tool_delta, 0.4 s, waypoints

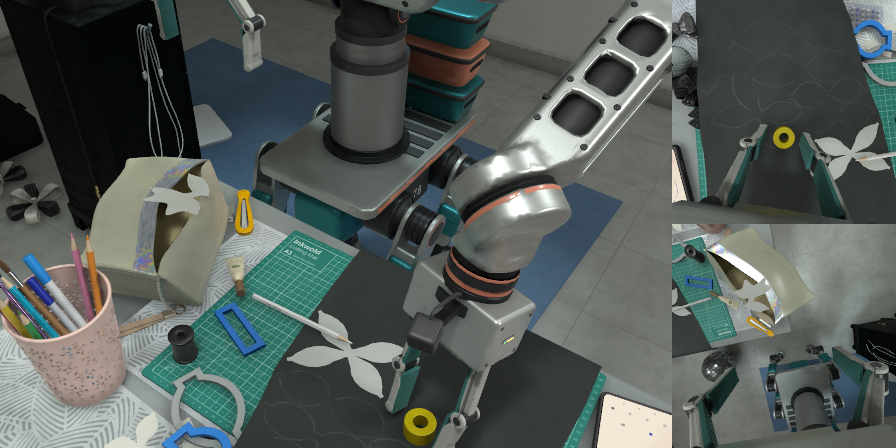R -170 395 803, 0 100 0, -81 0 59, 144. L 91 587 365, -20 97 -16, -63 0 78, 55. Camera 619, 0 66 75, 100 0 0

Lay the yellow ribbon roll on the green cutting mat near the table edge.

R500500500 L500500500500500500445
